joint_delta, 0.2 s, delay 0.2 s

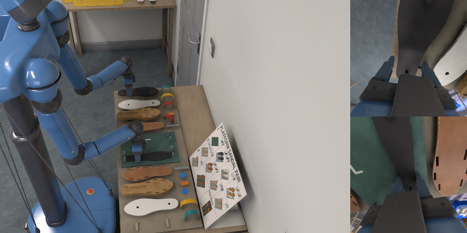R joints -26 1 95 0 -96 29, 408 -57 30, 0 0 -100, -6 -100 0, 39. L joints 40 7 88 0 -95 -37, 388 475 34, 1 0 -100, 5 -100 0, 74. Torso joints 776. Base. Camera 378 -1263 1526, 13 70 -70, 99 -14 4

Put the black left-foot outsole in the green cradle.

R499499502499501500491 L500501498500501500459 B500500500
